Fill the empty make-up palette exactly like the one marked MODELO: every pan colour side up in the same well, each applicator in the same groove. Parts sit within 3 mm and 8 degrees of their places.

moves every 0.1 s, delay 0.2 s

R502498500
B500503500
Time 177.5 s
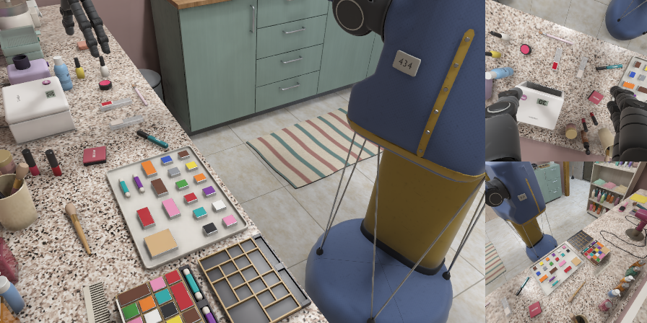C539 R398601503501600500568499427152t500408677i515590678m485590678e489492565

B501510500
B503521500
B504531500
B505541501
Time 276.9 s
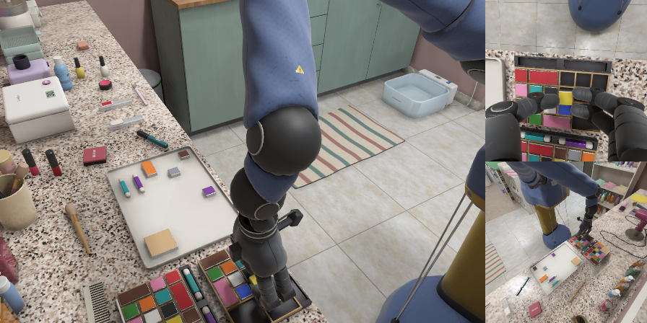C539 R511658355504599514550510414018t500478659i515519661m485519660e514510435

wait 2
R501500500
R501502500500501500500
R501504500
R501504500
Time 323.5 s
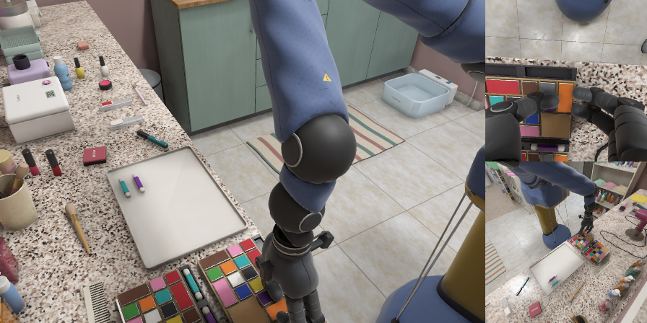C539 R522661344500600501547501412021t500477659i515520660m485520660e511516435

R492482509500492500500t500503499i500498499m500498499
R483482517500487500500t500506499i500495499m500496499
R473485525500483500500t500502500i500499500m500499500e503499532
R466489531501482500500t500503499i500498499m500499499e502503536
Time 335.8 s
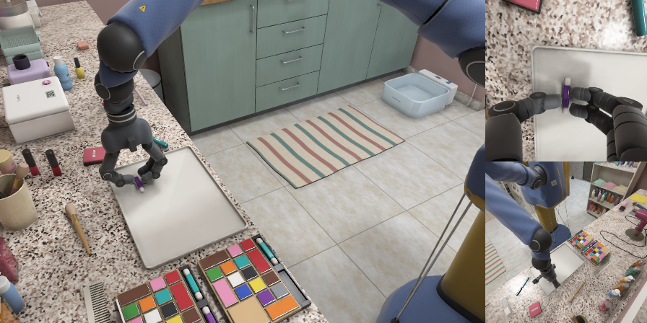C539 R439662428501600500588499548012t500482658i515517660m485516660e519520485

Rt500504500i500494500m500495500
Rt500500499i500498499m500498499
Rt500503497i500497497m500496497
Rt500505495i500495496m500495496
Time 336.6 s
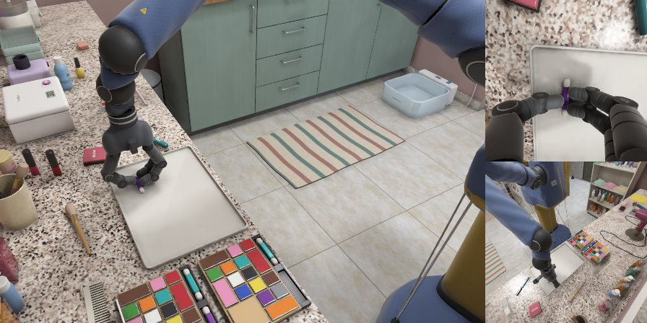C539 R439662427501600500588499548005t500485659i515512660m485512660e519521486

R526478480
R535484472501500500500
R542490467501500500500
R545495464
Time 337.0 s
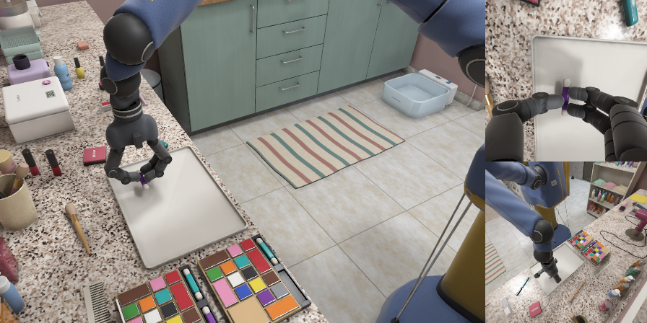C539 R447654421500600500588500548005t500485659i515512660m485512660e522515487

R545497463500500500500
R544499464
R545499463
R545499464500500500500
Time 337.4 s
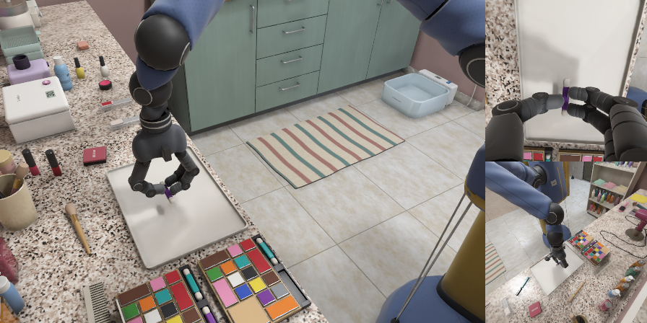C539 R466652406499600502588500548005t500485659i515512660m485512660e523511483

R545499464
R545498464e495497478
R545498464500500499500e494497476
R545499464e494496471
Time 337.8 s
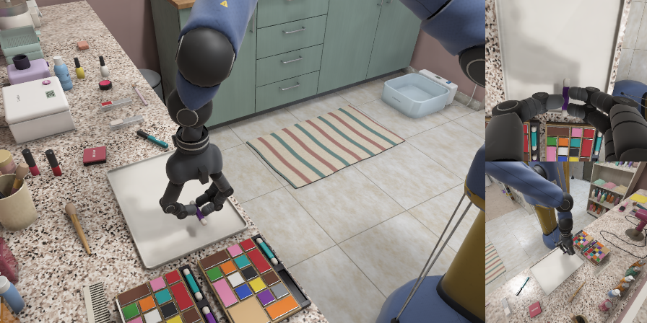C539 R484652391498600503588500548005t500485659i515512660m485512660e522508474

R544499464500500500500e495494469
R545499464e496494467
R545499464500500499500e491504470
R542500466e488513474
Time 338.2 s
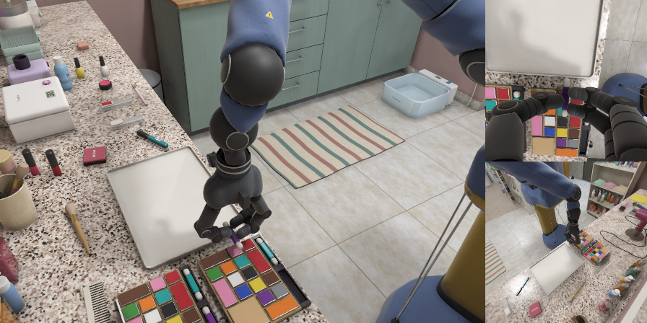C539 R503653375498600504588500548005t500485659i515512660m485512660e520503460

R538503469e489512473
R532505474500500500500e487517477
R526507479e487519481
R518508487e491514486
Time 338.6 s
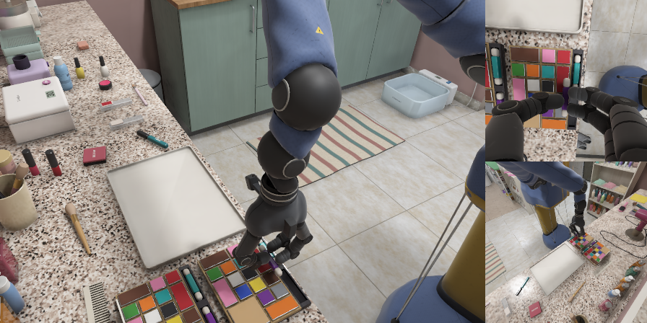C539 R520654361498600505588500548005t500485659i515512660m485512660e516507447

R510506493e495507491
R505503496e497505496
R503501499e498505499
R501500500e498504501
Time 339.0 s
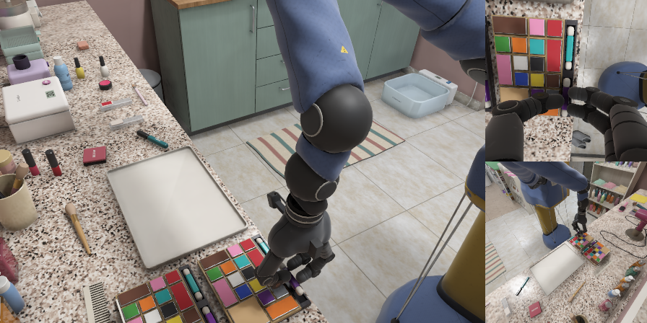C539 R527657356498600505588500548005t500485659i515512660m485512660e514510442

Re499503501
R501499500
hold
hold
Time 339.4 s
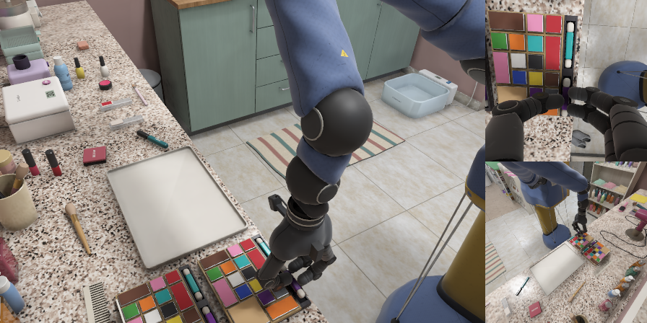C539 R527658356498600505588500548005t500485659i515512660m485512660e514510442

R502500500
R502501500
R502503499501500500500
R501504499
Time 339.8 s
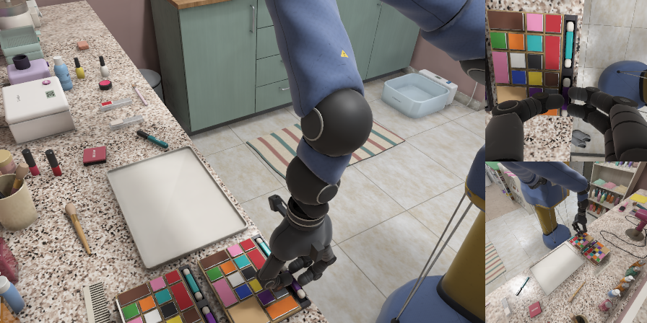C539 R527658356498600504588500548005t500485659i515512660m485512660e514511441

R501503499
R502501499499500500500
R502501500498500500500
R501501500496500499500
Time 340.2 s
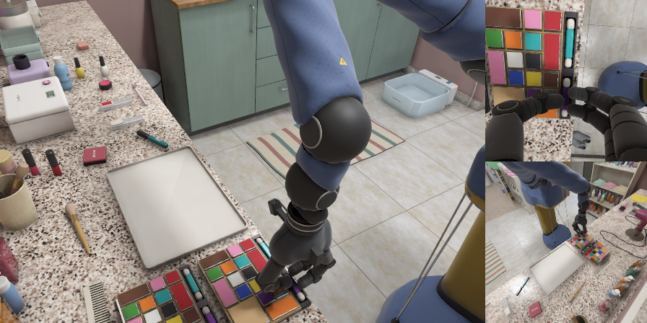C539 R527660356498600505588499548005t500485659i515512660m485512660e513511440

R501501500
R501500501498500499500
hold
hold
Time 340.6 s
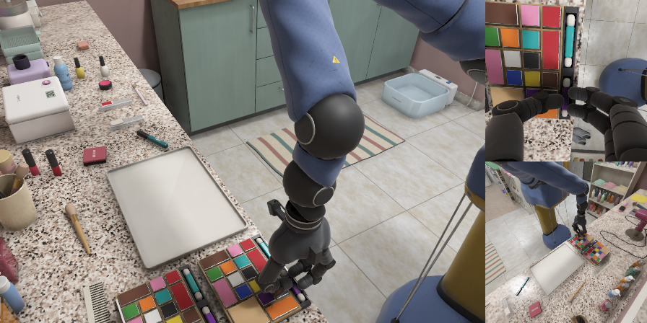C539 R527661356500600501588500548005t500485659i515512660m485512660e512513444

R501499500t500505497i500496498m500496498
R501500500t500502499i500499499m500499499
R501499500t500499500i500501500m500501500
R501497500t500497500i500502500m500502500
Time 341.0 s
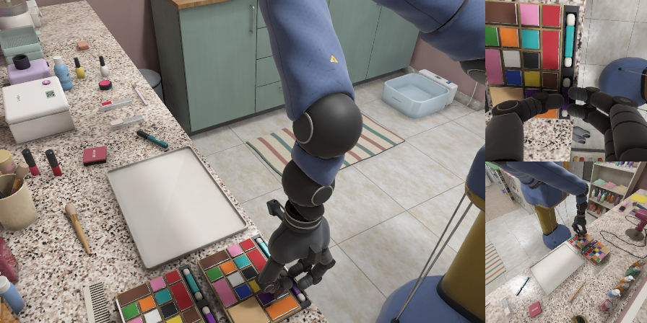C539 R527661356500600501588500548005t500485659i515512660m485512660e512514444

R501491500t500496500i500504500m500504500
R502485500i500504500m500504500e502497507
R503477500t500490501i500512500m500512500e504494510
R503470501t500483501i500518500m500518500e508489511
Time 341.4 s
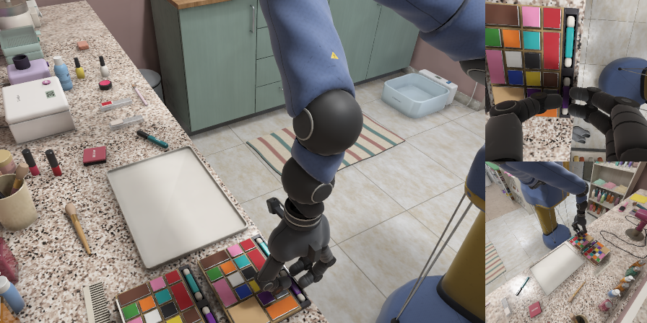C539 R527658356500600501588500548011t500482659i515516660m485516660e513512446

R504463503t500481506i500524511m500524511e511485514
R506460504t500478515i500521516m500521516e512484517
R508460505t500474516i500525515m500525515e513484517
R509464506t500472510i500525507m500525507e512486516
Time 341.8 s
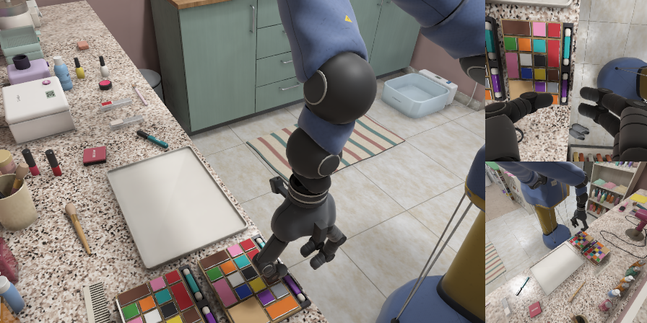C539 R528644357500600500588500548057t500461666i515540670m485540670e518505453

R509470507t500472503i500524502m500524502e510489515
R509476507t500471501i500527501m500527501e509492512
R507484506t500475500i500522501m500522501e505496509
R505490504i500514501m500514501e502499506
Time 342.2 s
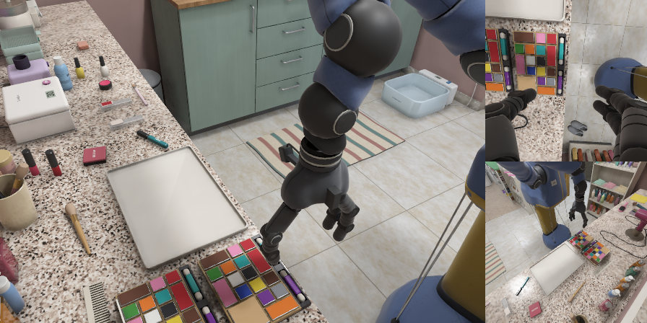C539 R532631360500600500588500548124t500425677i515571678m485571678e523500459

R503495501i500511499m500511499e500501502
Rt500496499
Rt500499500
Ri500501500m500501500
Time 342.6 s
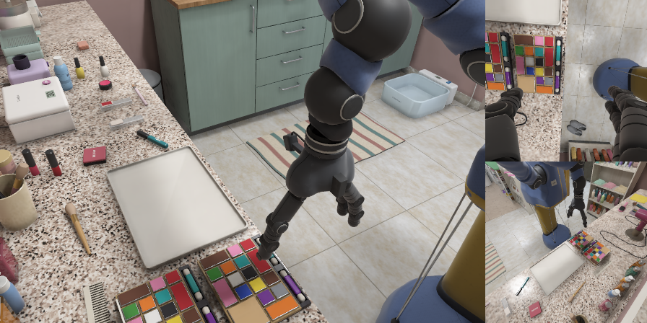C539 R533629361500600501588500548152t500409677i515590678m485590678e524499461

hold
hold
hold
hold
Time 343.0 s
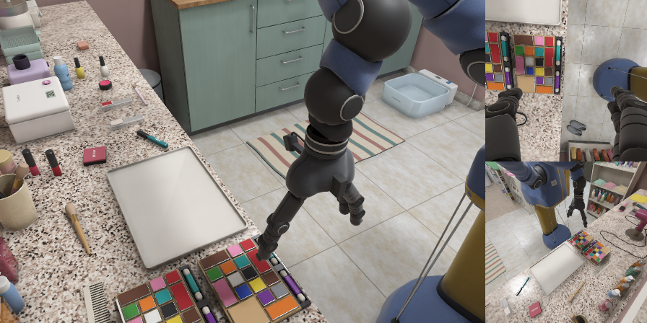C539 R533629361500600501588500548152t500408677i515591678m485591678e524499460

hold
hold
hold
hold
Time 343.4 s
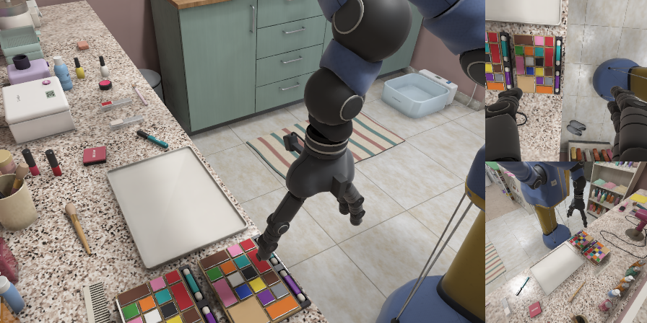C539 R533629361500600501588500548152t500408677i515591678m485591678e524499460

done
